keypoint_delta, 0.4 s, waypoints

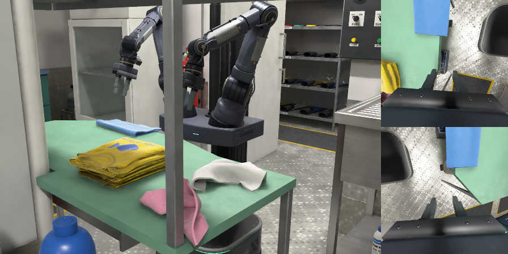R -317 299 1752, -22 94 -25, -64 -33 -69, 40. L -20 300 1449, -23 94 -24, 64 33 70, 40. Base. Camera 1267, 0 26 97, 100 0 0

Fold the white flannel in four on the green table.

R473480500530502532520519523 L503480465531502533521520524 B500500500
